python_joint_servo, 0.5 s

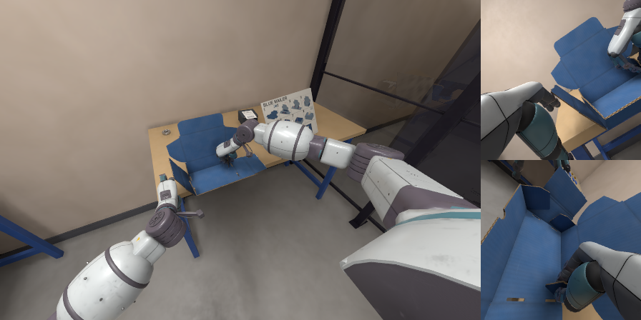R joints 64 50 -64 89 72 -49 -38, 765 -264 44, 26 -19 -95, 43 90 -6, 0, tips 20 48 152, 29 64 154, 6 65 153. L joints 37 33 -59 119 -22 -73 69, 637 32 69, 53 0 -85, -85 0 -53, 119, tips 21 14 152, 30 -128 154, 6 -130 154. Torso joints 557. Base. Head -25 42. Camera 119 -36 664, 67 -31 -67, -42 -91 0
right.servo_j([1.113, 0.868, -1.122, 1.550, 1.251, -0.859, -0.662])
right.gripper.move(0.000)
right.move_thumb(0.020, 0.048, 0.152)
right.move_index(0.029, 0.064, 0.154)
right.move_middle(0.006, 0.065, 0.153)
left.servo_j([0.641, 0.568, -1.023, 2.084, -0.391, -1.273, 1.206])
left.gripper.move(0.119)
left.move_thumb(0.021, 0.014, 0.152)
left.move_index(0.030, -0.128, 0.154)
left.move_middle(0.006, -0.130, 0.154)
torso.move(0.557)
base.move(0.000, 0.000, 0.000)
head.move(-0.436, 0.732)

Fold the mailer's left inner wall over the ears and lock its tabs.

right.servo_j([1.115, 0.863, -1.124, 1.542, 1.255, -0.866, -0.664])
right.move_thumb(0.026, 0.078, 0.138)
right.move_index(0.029, 0.044, 0.144)
right.move_middle(0.007, 0.055, 0.149)
left.servo_j([0.684, 0.438, -1.055, 2.051, -0.415, -1.362, 1.159])
left.move_thumb(0.021, 0.013, 0.152)
left.move_index(0.030, -0.132, 0.152)
